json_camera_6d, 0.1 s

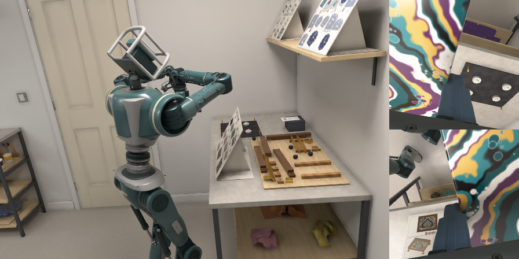R -65 -97 1680, 10 94 33, 2 -33 94, 0. L -61 -181 1923, 44 85 30, 1 -34 94, 0. Base. Camera 770, -11 -94 -33
{"right": {"position": [-0.065, -0.097, 1.680], "rotation": [-0.994, 0.091, 0.055, 0.022, -0.333, 0.943], "gripper": 0.000}, "left": {"position": [-0.061, -0.181, 1.923], "rotation": [-0.896, 0.414, 0.162, 0.014, -0.338, 0.941], "gripper": 0.000}, "base": [0.000, 0.000, 0.000]}

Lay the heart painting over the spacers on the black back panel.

{"right": {"position": [-0.064, -0.097, 1.680], "rotation": [-0.994, 0.091, 0.055, 0.022, -0.335, 0.942], "gripper": 0.001}, "left": {"position": [-0.061, -0.182, 1.923], "rotation": [-0.896, 0.414, 0.162, 0.015, -0.337, 0.941], "gripper": 0.000}, "base": [0.004, 0.003, 0.000]}
